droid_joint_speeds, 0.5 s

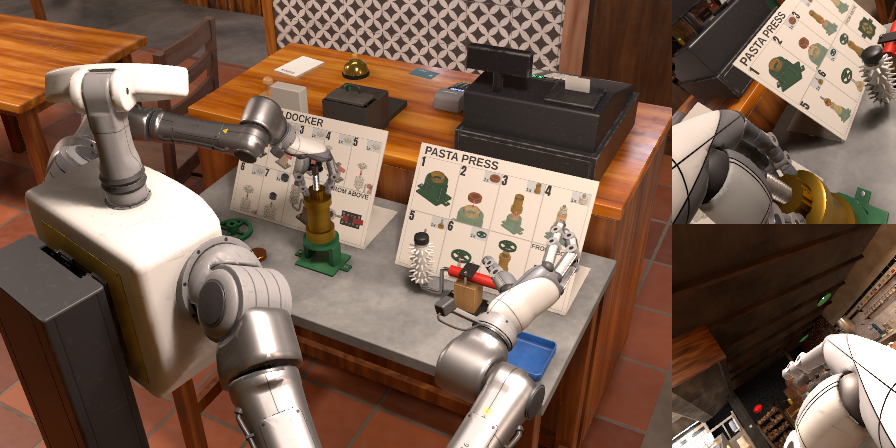R joints -33 53 37 127 -115 1 -108, 452 -435 448, 79 62 2, 55 -71 43, 104, tips 9 -10 133, 25 112 135, 7 113 135, -11 113 131. L joints 54 66 -62 120 50 -59 48, 635 220 210, 0 2 -100, -91 42 1, 31, tips 15 -27 134, 26 -74 136, 7 -74 135, -11 -45 62. Torso joints 810. Base. Camera -427 -936 1174, 57 59 -56, 69 -72 -6

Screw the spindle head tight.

[0.00, 0.00, 0.00, 0.00, 0.00, 0.01, 0.00, 0.00, 0.000, 0.000, 0.000, 0.000, 0.000, 0.000, 0.000, 0.000, 0.000, 0.000, 0.000, 0.000, 0.29, -0.10, 0.04, -0.64, 1.85, -0.09, -2.85, 0.84, 0.000, 0.002, 0.000, 0.000, 0.000, 0.000, 0.000, 0.000, 0.000, -0.001, -0.002, -0.002, 0.000, 0.000, 0.000, 0.000]
